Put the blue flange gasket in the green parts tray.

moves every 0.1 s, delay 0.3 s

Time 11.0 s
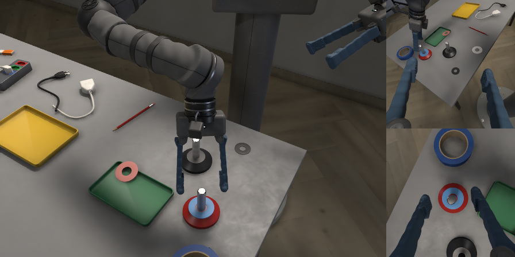C543 R505650360502590457400500494079e443591445 L574603422416552484501530595124e673628471

R500525500
R500518500
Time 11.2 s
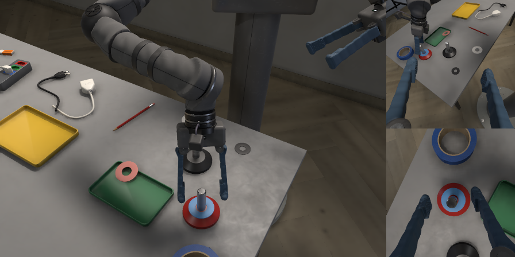C543 R505657359503591458400500494079e444594445 L574603422416552484501530595124e673628471

R500510500
hold
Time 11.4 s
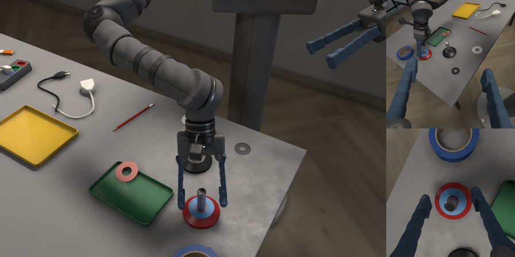C543 R505662359503591458400500494079e445595445 L574603422416552484501530595124e673628471

hold
R500500500500500500479
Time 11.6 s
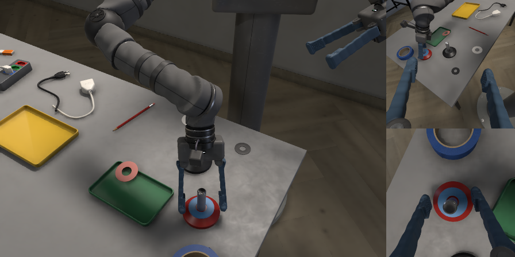C543 R505666359503591458400501494079e446597446 L574603422416552484501530595124e673628471

hold
hold
